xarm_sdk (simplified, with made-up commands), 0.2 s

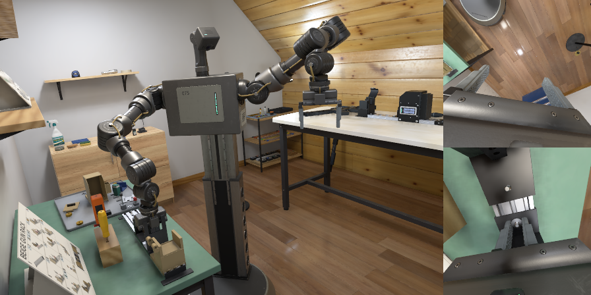R 540 -101 891, 0 0 -100, -73 68 0, 21. L 353 513 1282, 0 0 -100, 0 100 0, 110. Base. Camera 1465 471 1527, -92 -27 -27, -25 96 -9
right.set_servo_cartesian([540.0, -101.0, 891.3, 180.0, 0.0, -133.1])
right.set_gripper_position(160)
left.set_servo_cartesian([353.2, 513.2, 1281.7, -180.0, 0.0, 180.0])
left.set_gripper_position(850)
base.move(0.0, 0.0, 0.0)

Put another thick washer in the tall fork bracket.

right.set_servo_cartesian([540.0, -100.9, 890.2, 180.0, 0.0, -133.1])
right.set_gripper_position(238)
left.set_servo_cartesian([353.3, 513.1, 1281.7, -180.0, 0.0, 180.0])
